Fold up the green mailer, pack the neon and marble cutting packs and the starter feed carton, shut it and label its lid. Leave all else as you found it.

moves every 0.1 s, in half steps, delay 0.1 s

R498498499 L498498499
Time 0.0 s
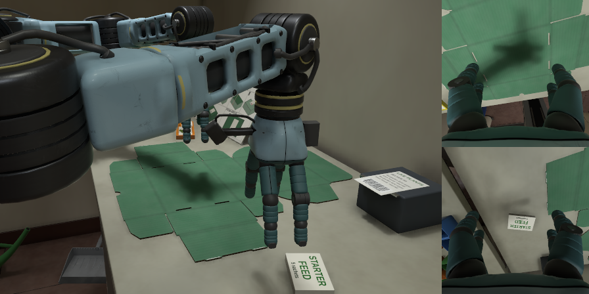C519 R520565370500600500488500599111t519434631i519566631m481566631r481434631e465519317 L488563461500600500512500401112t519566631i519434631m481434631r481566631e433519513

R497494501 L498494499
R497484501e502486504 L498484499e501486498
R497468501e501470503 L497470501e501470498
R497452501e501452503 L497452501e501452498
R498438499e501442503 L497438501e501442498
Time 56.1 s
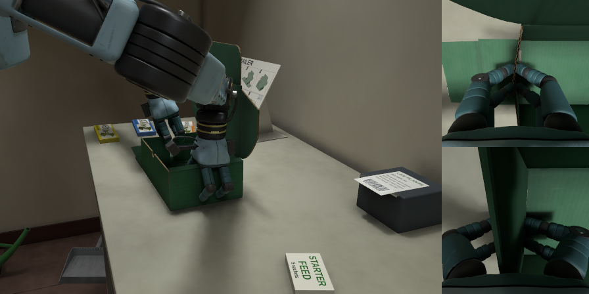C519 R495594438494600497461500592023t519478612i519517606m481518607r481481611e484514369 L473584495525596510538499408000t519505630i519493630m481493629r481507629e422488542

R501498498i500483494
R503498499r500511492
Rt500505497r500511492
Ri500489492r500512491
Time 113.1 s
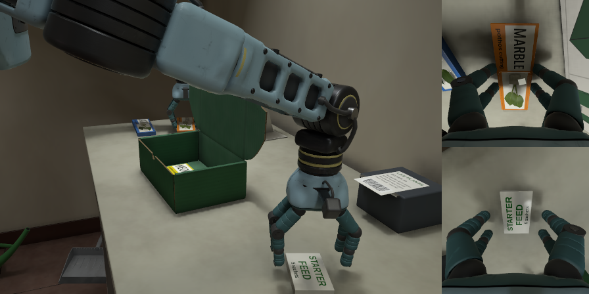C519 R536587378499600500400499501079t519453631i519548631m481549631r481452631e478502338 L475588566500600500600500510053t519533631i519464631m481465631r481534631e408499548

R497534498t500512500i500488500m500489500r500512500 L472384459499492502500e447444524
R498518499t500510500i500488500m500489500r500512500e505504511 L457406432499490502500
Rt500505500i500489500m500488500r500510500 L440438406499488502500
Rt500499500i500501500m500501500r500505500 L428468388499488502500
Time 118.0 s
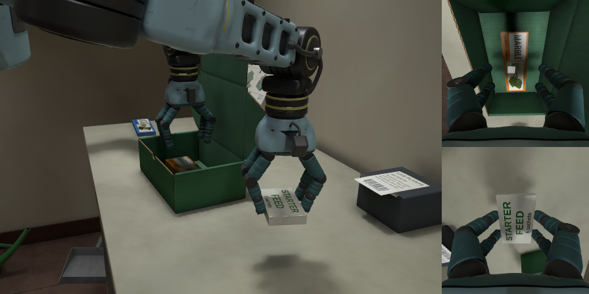C519 R524568389501600500400501492050t519468631i519535631m481535631r481468631e475495332 L482569467501600500592499539073t519544631i519455631m481455631r481544631e437496525

R410490604501482503500 L433478602499550502500
R419496612501482503500 L426488609502554501500
R429500619501482503500 L423492610502556501500e404476577
R438500623500484500500 L423494610502558501500
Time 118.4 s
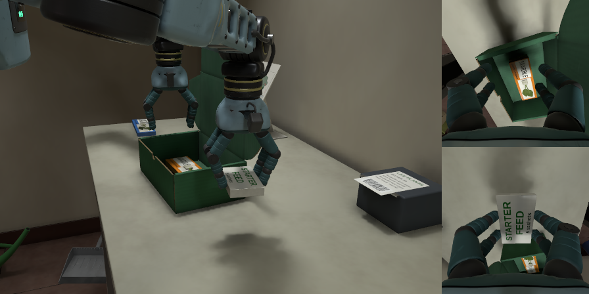C519 R509567406500600500402500481050t519468631i519535631m481535631r481468631e478495336 L472565484501600500599499512073t519545631i519455631m481455631r481544631e425492539

R443500626502484501500 L425494611501558503500
R443500626502484501500 L422494611501558503500
R443500626502482501500 L422494611501558503500
R445500624501482498500e527512613 L423494610502556501500
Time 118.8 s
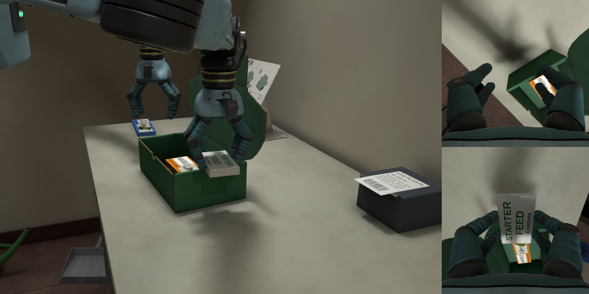C519 R500567427500600499404500472050t519468631i519535631m481535631r481468631e485498351 L459564502500600500598500479073t519545631i519455631m481455631r481544631e407488550

R445500624501484498500e521510616 L430494600502552501500
R446500623501484498500e512508617 L439494587502544501500
R448500619502484501500e503508616 L453496565502534501500
R454500611502484501500 L466496547502524501500
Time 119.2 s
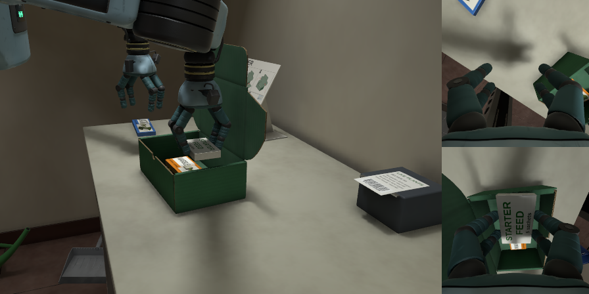C519 R491567448500600499407500463050t519468631i519535631m481535631r481468631e489500370 L448563518500600500588500452073t519545631i519455631m481455631r481544631e386487555

R461500590503488499500 L480498525500516500500
R471500565503490499500
R482498536
R492498516
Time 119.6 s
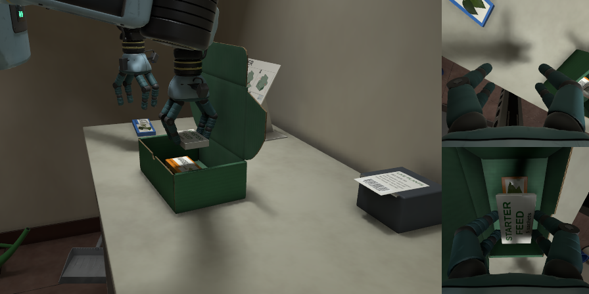C519 R485567463500600499410500456050t519468631i519535631m481535631r481468631e488501387 L445563523500600500583499444073t519545631i519455631m481455631r481544631e378487555

hold
hold
L498498499
hold
hold
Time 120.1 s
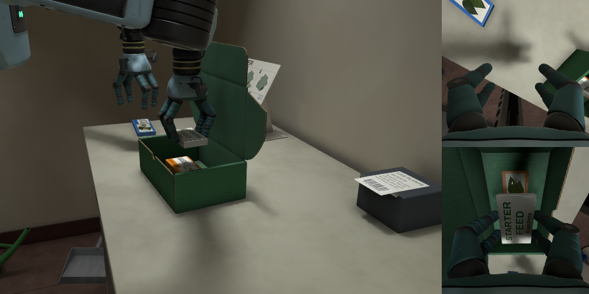C519 R484567465500600500410500456050t519468631i519535631m481535631r481468631e487502389 L445563523500600500583500444073t519545631i519455631m481455631r481544631e378487555

hold
R501498496 L499498494
hold
R499498494
hold
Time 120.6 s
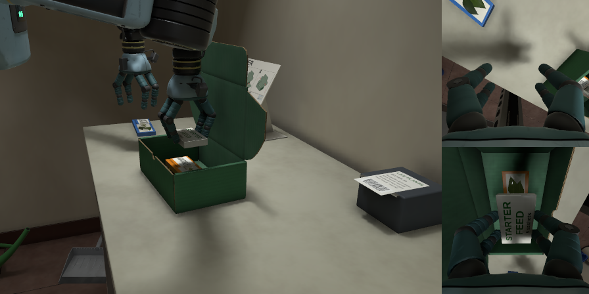C519 R484567465500600500410500456050t519468631i519535631m481535631r481468631e488502388 L445563523500600500583500444073t519545631i519455631m481455631r481544631e378487555

hold
L499498497
hold
R499506497
R499520497
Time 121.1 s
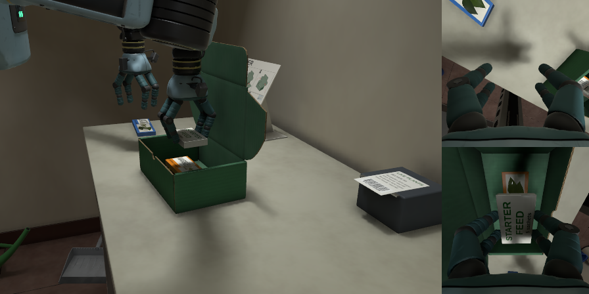C519 R484567464500600500410500456050t519468631i519535631m481535631r481468631e488502388 L445563523500600500583500444073t519545631i519455631m481455631r481544631e378487555

R499540497
R498558499
R498562499
R499554497
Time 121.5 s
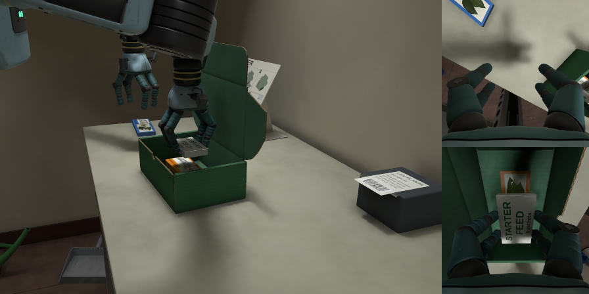C519 R484574464500600500410500456050t519468631i519535631m481535631r481468631e487504389 L445563523500600500583500444073t519545631i519455631m481455631r481544631e378487555

R499544497
R499534497
R498524496
hold
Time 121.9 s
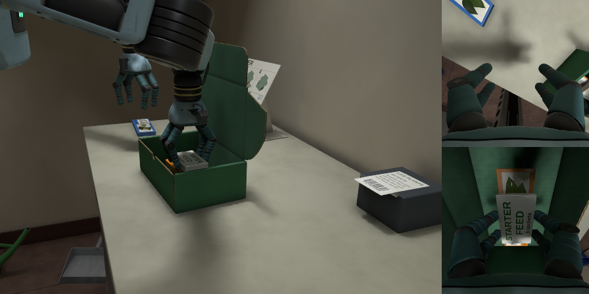C519 R484582464500600500410500456050t519468631i519535631m481535631r481468631e485508390 L445563523500600500583500444073t519545631i519455631m481455631r481544631e378487555

hold
hold
hold
R498498499t500504500i500494500m500494500r500506499 L500496500502504501500t500488500i500511500m500512500r500488500
R498494499t500501500i500501500m500501500r500501500 L499492504502510501500
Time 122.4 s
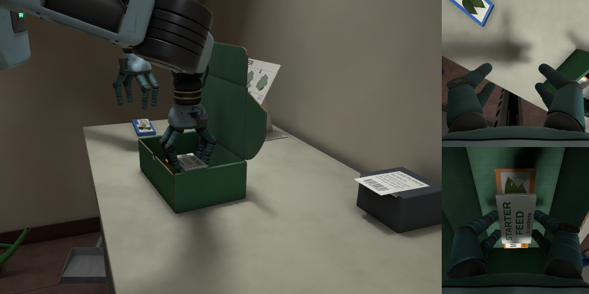C519 R484583464500600500410500456050t519468631i519535631m481535631r481468631e485509390 L445563523500600500583500444072t519544631i519456631m481456631r481544631e378487555

R498476499t500498500i500502500m500502500r500498500 L500488510500522500500t500488500i500511500m500511500r500488500
R499454497t500496500i500504500m500504500r500496500 L504484515500532500500t500490500i500512500m500512500r500489500
R502426494t500488500i500509500m500509500r500488500 L505478521500542500500t500495500i500505500m500505500r500495500
R504402491m500509500 L506474523500550500500t500496500i500506500m500506500r500495500
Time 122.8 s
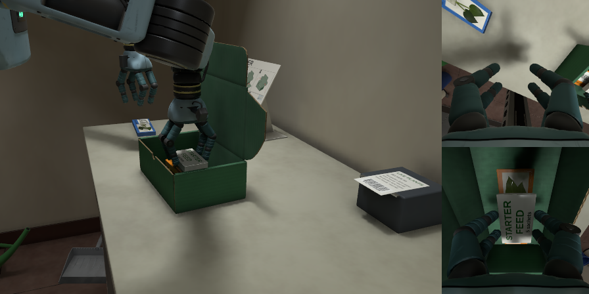C519 R484579464500600500410500456057t519465631i519538631m481538631r481465631e485508389 L446561525500600500575500434043t519529631i519470632m481470631r481529631e378487555

R510386478502502501500t500494500i500504500m500504500r500493500e520446475 L505472528500554500500i500504499m500504499r500497499
R514376466 L505472528500554500500t500494499i500509498m500509498r500491498
R521372451503504502500 L506474526500548500500t500498499i500504499m500504499r500497499
R525370442503504502500 L505478521500542500500t500501500i500500501m500499500r500501500
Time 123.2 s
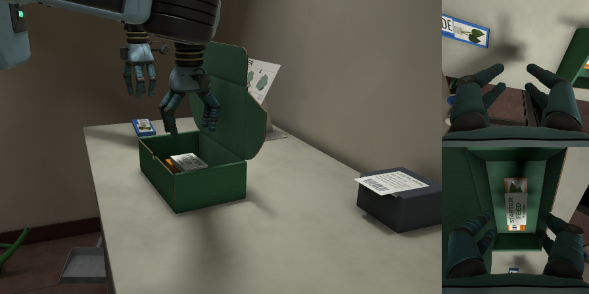C519 R486560461500600501410500457071t519456631i519544631m481544631r481457632e489500385 L447557530500600500552500414032t519524631i519476630m481477630r481523630e376486555

R530370438504504505500 L504482515501530498500t500502501i500498501m500497501r500503501
R529372435504504505500 L502488508501522498500
R536384423504504505500 L499492504
R543402408505504503500e494458413
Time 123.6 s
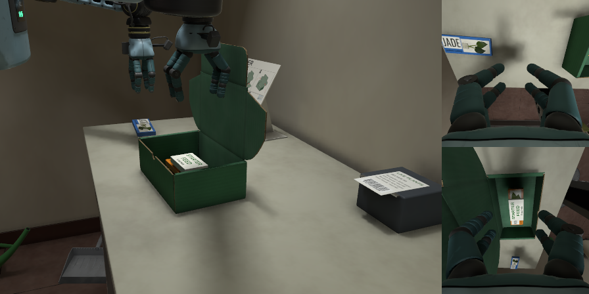C519 R491538451498600504409500459071t519457631i519544631m481544631r481457632e491491374 L448554533500600500536500407034t519526631i519475631m481475631r481525631e375486555

R554434389
R562464377503504502500
R573484378504504505500
R586494387504504505500
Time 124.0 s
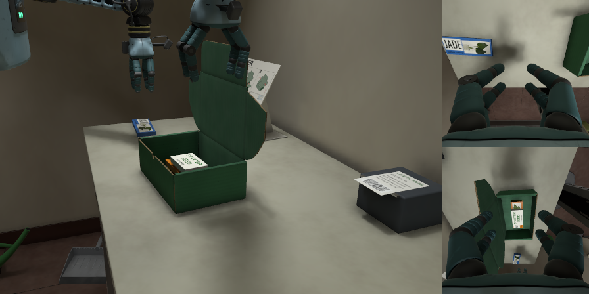C519 R500528434497600507408500461071t519457631i519544631m481544631r481457632e489486358 L447554533500600500534500406034t519526631i519475631m481475631r481526631e375486554

R607496421505504503500
R624498456503504502500
R637498487503504502500e517492546
R642498505504504501500
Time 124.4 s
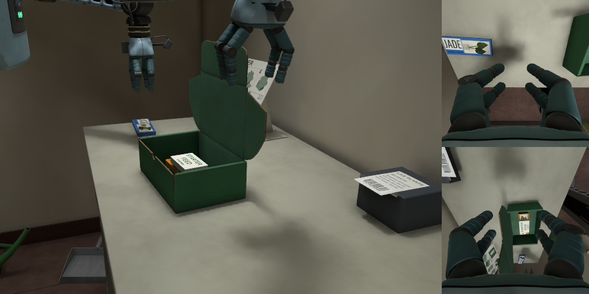C519 R519527422494599510407498463071t519457631i519544631m481544631r481457632e486487349 L447553533500600500535500406034t519526631i519475631m481475631r481526631e375486555

R640496511504504501500
R633494511504504498500
R608496508504504498500
R580498506
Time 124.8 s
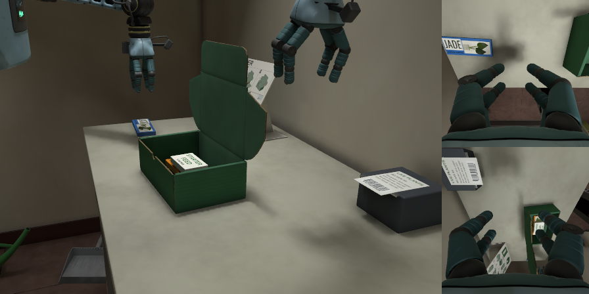C519 R542527423492599513407497464071t519457631i519544631m481544631r481457632e490485363 L448554533500600500535500406034t519526631i519475631m481475631r481526631e375486555

R545498504
R521498502
hold
hold
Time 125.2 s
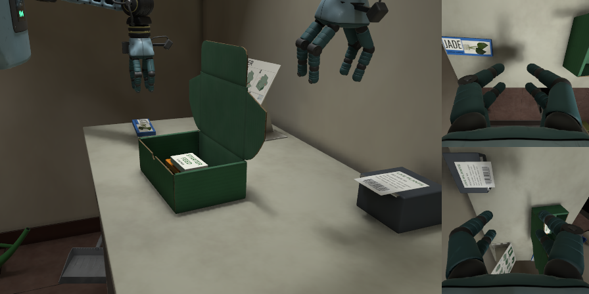C519 R550526424493599514406498465071t519457631i519544631m481544631r481457632e491483373 L448554533500600500535500406034t519526631i519475631m481475631r481526631e375486554

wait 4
R496500499
hold
hold
hold
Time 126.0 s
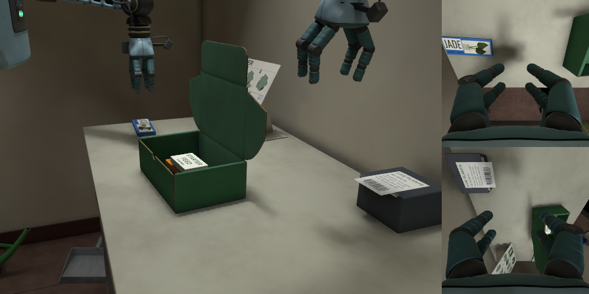C519 R550526424493599514406499465071t519457631i519544631m481544631r481457632e491483374 L447554533500600500535500406034t519526631i519475631m481475631r481526631e375486554

B499500501
B491502505
B476505513
B461507521
B452508526
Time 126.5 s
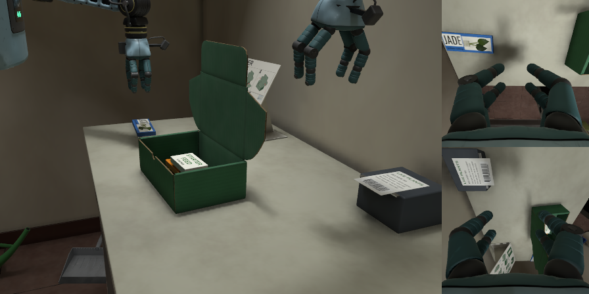C519 R547528427492599514407498464071t519457631i519544631m481544631r481457632e487483374 L443554533499600500536500407034t519526631i519475631m481475631r481526631e367486554

B452508527
B459508523
B473505515
hold
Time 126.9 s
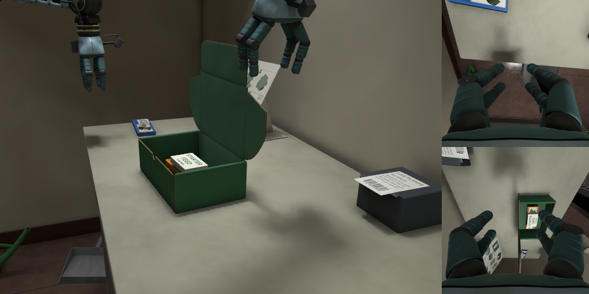C519 R523525435493599513410499457071t519457631i519544631m481544631r481457632e471483379 L410553533501600500543500410034t519526631i519475631m481475631r481526631e338486548

hold
hold
hold
hold
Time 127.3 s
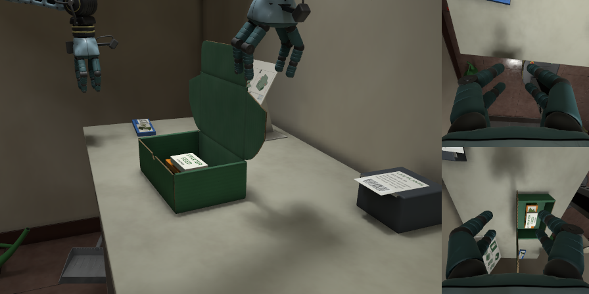C519 R524527436491599513410498456071t519457631i519544631m481544631r481457632e469483380 L410554533500600500544500410034t519526631i519475631m481475631r481526631e335486547

hold
hold
hold
hold
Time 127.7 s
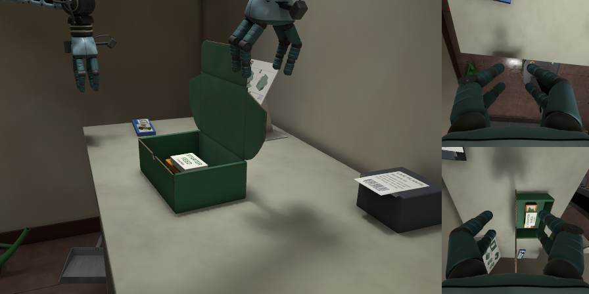C519 R522526436492599513410499456071t519457631i519544631m481544631r481457632e469483379 L408553533501600500544500410034t519526631i519475631m481475631r481526631e334486547

hold
hold
hold
R497504498 L498504499
